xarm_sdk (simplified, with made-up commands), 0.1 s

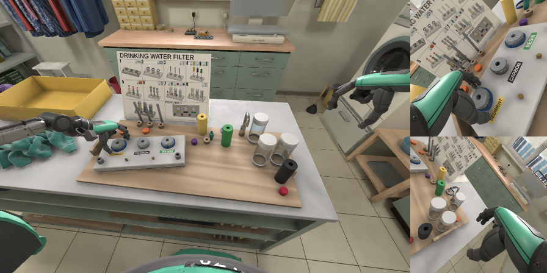R 472 -326 1122, 2 1 -100, 86 51 2, 68, tips 15 5 124, 24 89 125, 6 89 125, -10 40 66, -22 39 60. L 460 412 908, 0 0 -100, -94 34 0, 68, tips 15 -5 124, 24 -88 125, 7 -88 125, -10 -41 62, -21 -40 56. Base. Head 7 45. Camera 100 10 1391, 67 9 -74, 12 -99 -1
right.set_servo_cartesian([472.0, -325.9, 1121.6, 179.0, 0.1, 120.3])
right.set_gripper_position(605)
right.move_thumb(14.5, 5.2, 124.0)
right.move_index(23.7, 88.7, 124.8)
right.move_middle(6.3, 88.6, 125.1)
right.move_ring(-10.0, 40.4, 66.0)
right.move_little(-21.6, 38.7, 59.7)
left.set_servo_cartesian([460.2, 412.4, 908.2, -180.0, -0.1, -109.9])
left.set_gripper_position(606)
left.move_thumb(14.9, -4.8, 124.5)
left.move_index(24.1, -88.4, 125.5)
left.move_middle(6.6, -88.0, 125.5)
left.move_ring(-9.7, -40.7, 61.7)
left.move_little(-21.3, -39.6, 55.6)
base.move(0.0, 0.0, 0.0)
head.move(7.1, 44.9)

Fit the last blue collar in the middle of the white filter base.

right.set_servo_cartesian([472.0, -326.0, 1121.6, 179.0, 0.1, 120.3])
right.move_thumb(14.6, 5.4, 124.0)
right.move_index(23.7, 89.2, 125.0)
right.move_middle(6.2, 88.3, 125.2)
right.move_ring(-10.1, 40.5, 65.2)
right.move_little(-21.4, 38.6, 59.7)
left.set_servo_cartesian([460.6, 410.5, 936.9, -179.9, -0.1, -109.9])
left.set_gripper_position(600)
left.move_thumb(14.9, -5.8, 124.5)
left.move_index(23.3, -87.9, 125.5)
left.move_middle(6.5, -88.3, 125.5)
left.move_ring(-9.7, -40.7, 63.7)
left.move_little(-21.3, -38.6, 58.6)
base.move(0.0, 0.1, 0.0)
